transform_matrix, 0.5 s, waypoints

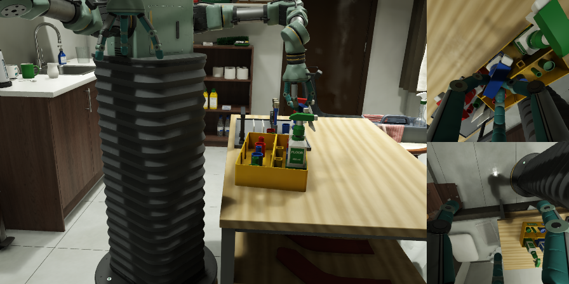R 338 -345 438, 0 0 -100, 0 100 0, 142, tips 0 -82 147, 71 41 147, -71 41 147. L 518 219 235, 9 7 -99, 32 -95 -4, 16, tips 0 14 143, 20 -11 146, -11 -1 142. Base. Camera 1130 -933 525, -62 72 -31, 75 66 1
right matrix: -1.000 0.000 -0.001 0.338 0.000 1.000 0.001 -0.345 0.001 0.001 -1.000 0.438; gripper: 0.142; thumb: 0.000 -0.082 0.147; index: 0.071 0.041 0.147; middle: -0.071 0.041 0.147
left matrix: 0.944 0.316 0.092 0.518 0.310 -0.948 0.073 0.219 0.111 -0.040 -0.993 0.235; gripper: 0.016; thumb: 0.000 0.014 0.143; index: 0.020 -0.011 0.146; middle: -0.011 -0.001 0.142
base: 0.000 0.000 0.000

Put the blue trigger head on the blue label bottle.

right matrix: -1.000 0.000 0.000 0.339 0.000 1.000 0.000 -0.345 0.000 0.000 -1.000 0.438
left matrix: 0.668 -0.737 0.104 0.515 -0.737 -0.674 -0.045 0.228 0.103 -0.046 -0.994 0.233; gripper: 0.001; thumb: 0.000 0.009 0.141; index: 0.004 0.002 0.138; middle: 0.000 -0.004 0.138
